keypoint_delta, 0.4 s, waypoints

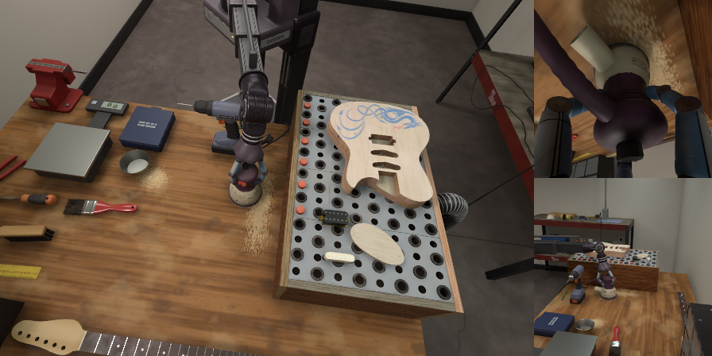R -20 753 463, -14 96 -26, 28 -21 -94, 59, tips 0 -34 145, 37 22 147, -28 20 146. Camera 855, 6 85 52, 100 -7 0

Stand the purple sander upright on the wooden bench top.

R500496500504498486496504514t501517494i459482481m528489489
